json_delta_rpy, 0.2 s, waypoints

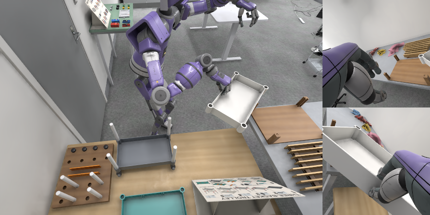R 482 -153 343, 23 1 -97, 97 -7 23, 0, tips 17 40 124, 22 53 126, 5 51 124, -11 48 122. L 484 199 577, 33 -9 -94, -91 24 -34, 36, tips 15 -22 124, 23 -72 125, 6 -72 125, -10 -40 66. Base. Camera 432 -892 989, -27 57 -77, 91 42 0

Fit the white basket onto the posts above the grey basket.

{"right": {"position": {"x": 0.0, "y": -0.3, "z": 1.1}, "rotation": {"roll": -0.3, "pitch": -0.6, "yaw": 0.0}, "thumb": {"thumb_x": 3.6, "thumb_y": 40.2, "thumb_z": -23.5}, "index": {"index_x": -3.3, "index_y": -27.4, "index_z": -14.4}, "middle": {"middle_x": 0.0, "middle_y": -8.0, "middle_z": -4.5}, "ring": {"ring_x": 0.8, "ring_y": -7.5, "ring_z": -4.0}}, "left": {"position": {"x": 0.3, "y": -0.2, "z": -0.1}, "thumb": {"thumb_x": 0.1, "thumb_y": 0.3, "thumb_z": 0.0}, "index": {"index_x": 0.0, "index_y": -0.1, "index_z": 0.0}, "middle": {"middle_x": 0.0, "middle_y": -0.1, "middle_z": 0.0}, "ring": {"ring_x": 0.0, "ring_y": 0.0, "ring_z": 0.1}}, "base": {"forward": 4.5, "left": 2.0, "turn_left": -2.7}}
